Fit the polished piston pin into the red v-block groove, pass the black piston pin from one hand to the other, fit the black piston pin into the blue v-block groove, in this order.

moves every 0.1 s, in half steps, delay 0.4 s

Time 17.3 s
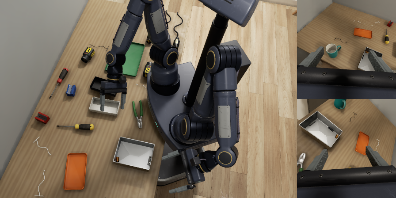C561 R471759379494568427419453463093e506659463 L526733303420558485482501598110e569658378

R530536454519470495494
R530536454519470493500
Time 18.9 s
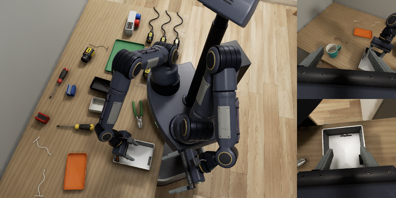C561 R497797342556582488478500402066e489687394 L526733302420558485482501598110e569658378

hold
hold
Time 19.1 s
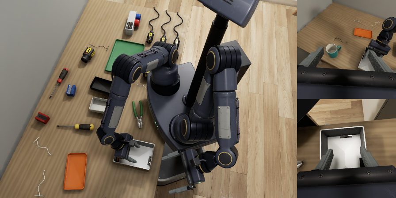C561 R499800341556582488479501402066e489691391 L526733302420558485482501598110e569658378

hold
R502498502
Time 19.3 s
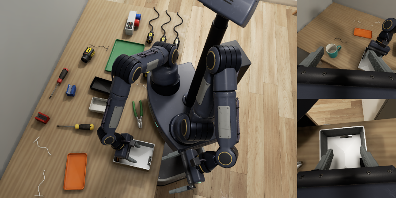C561 R499801341556582488478500402066e489691391 L526733302420558485482501598110e569658378

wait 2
R510506502
R520520499500500502500
R535540495501500506500
R548554493502500511500
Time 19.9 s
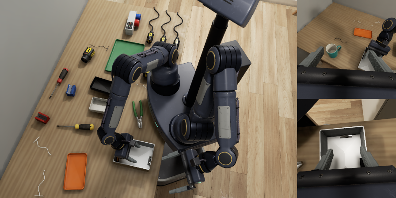C561 R499800341556582488478500402066e489691391 L526733302420558485482501598110e569658378

R550556492502500511500
R544552493501500508500
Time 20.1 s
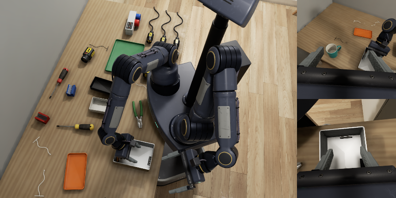C561 R500802341556582488478500402066e489691391 L526733302420558485482501598110e569658378

R531538497
R523524498500500502500
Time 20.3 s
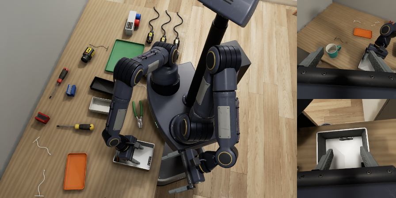C561 R504807340553584488478500402066e490693389 L526733302420558485482501598110e569658378

R512512498
R508506501
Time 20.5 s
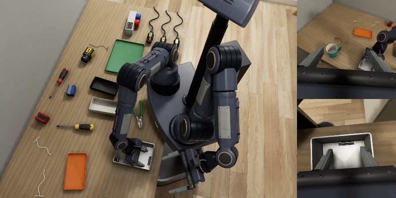C561 R509813339550586489479500402066e493695385 L526733302420558485482501598110e569658378

R504502503
hold
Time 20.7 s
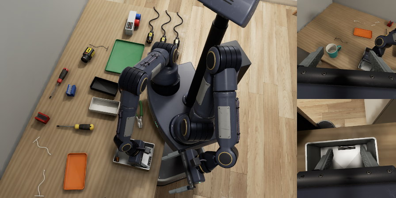C561 R512817339549586489479500402066e495698383 L526733302420558485482501598110e569658378

R500500502500500500460
R500500502500500500460
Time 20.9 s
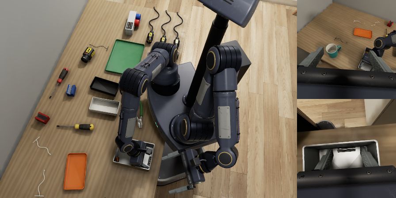C561 R514818338549586489479500402066e495699382 L526733302420558485482501598110e569658378

R500498502500500500460
hold
R502498502500500500460
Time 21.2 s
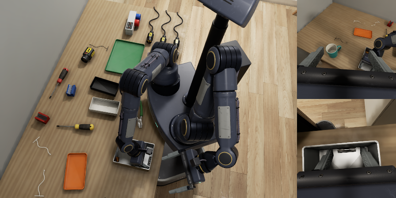C561 R514818338549586489479500402066e495699382 L526733302420558485482501598110e569658378

R502498502500500500490
R502498502500500500490
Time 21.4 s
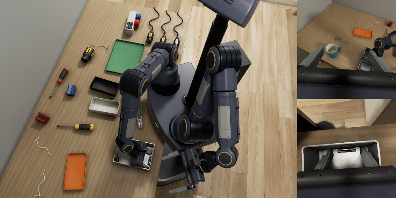C561 R514819338549586489479500402066e495700381 L526733302420558485482501598110e569658378

R502498502500500500490
hold
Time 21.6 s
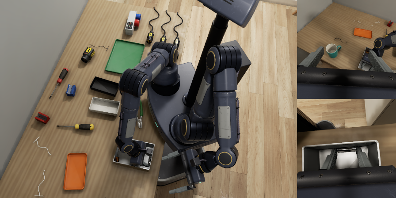C561 R514819338549586489479500402044e495699381 L526733302420558485482501598110e569658378

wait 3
R500494502
R497488504
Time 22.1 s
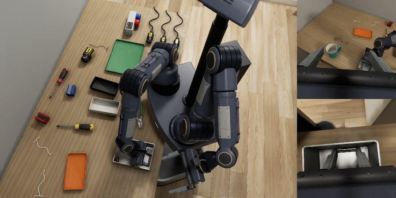C561 R514818338549586490478500402044e496699381 L526733302420558485482501598110e569658378

R491474505
R485458506
R474434508
R466414511e513444534
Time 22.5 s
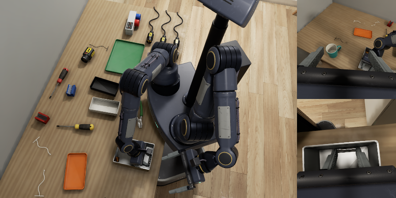C561 R514818338549586490479500402044e496699382 L526733302420558485482501598110e569658378

R453410517500502502500
R442416523497506506500
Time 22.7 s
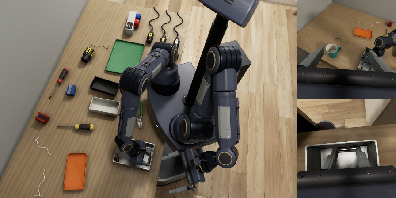C561 R513816339549586490478500402044e496697383 L526733302420558485482501598110e569658378

R426434531496514510500
R417454537494520513500
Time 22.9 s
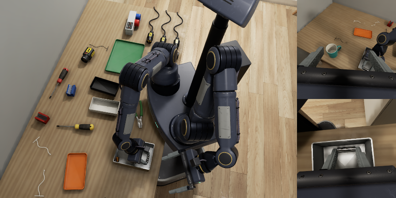C561 R510809339549586489478500402044e496693386 L526733302420558485482501598110e569658378

R412476543492526515500
R418492542489530517500
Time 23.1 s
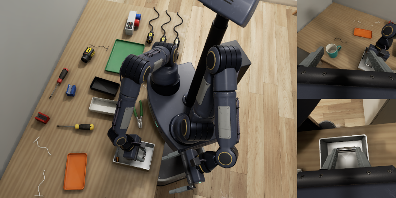C561 R505799341548587489478500403044e497686390 L526733302420558485482501598110e569658378

R425498539489532517500
R432498536488532514500
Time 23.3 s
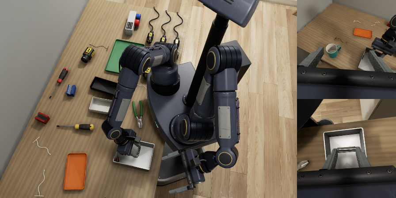C561 R497792344545588485473497404044e497680396 L526733302420558485482501598110e569658378

R436498534488532514500
R438500533488532512500
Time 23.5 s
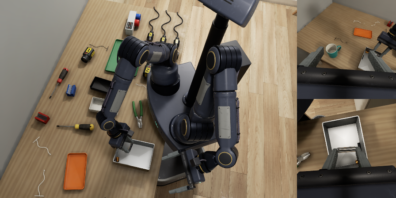C561 R487789348538590478464493407044e495677402 L526733302420558485482501598110e569658378

R434500532486534510500
R434500534485534508500
